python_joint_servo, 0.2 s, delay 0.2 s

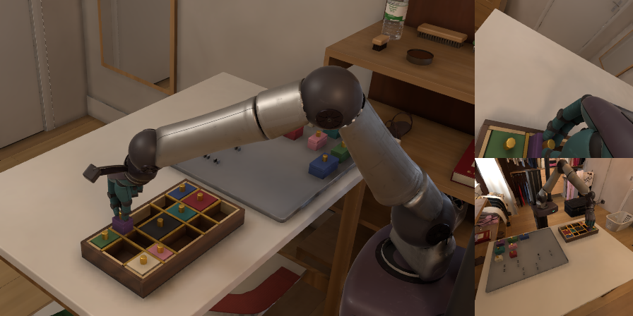R joints -45 41 -28 83 -18 39 69, 626 191 88, 0 1 -100, 87 -50 -1, 7, tips 15 35 124, 23 57 125, 6 57 125, -10 41 61, -22 40 54. Torso joints 585. Base. Camera -55 990 880, 39 -75 -53, -87 -50 6
arm.servo_j([-0.789, 0.709, -0.492, 1.455, -0.318, 0.683, 1.203])
arm.gripper.move(0.007)
arm.move_thumb(0.015, 0.035, 0.124)
arm.move_index(0.023, 0.057, 0.125)
arm.move_middle(0.006, 0.057, 0.125)
arm.move_ring(-0.010, 0.041, 0.061)
arm.move_little(-0.022, 0.040, 0.054)
torso.move(0.585)
base.move(0.000, 0.000, 0.000)

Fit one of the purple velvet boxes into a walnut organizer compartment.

arm.servo_j([-0.785, 0.721, -0.488, 1.460, -0.315, 0.667, 1.204])
arm.gripper.move(0.000)
arm.move_thumb(0.015, 0.040, 0.123)
arm.move_index(0.023, 0.055, 0.125)
arm.move_middle(0.006, 0.055, 0.124)
arm.move_ring(-0.010, 0.042, 0.060)
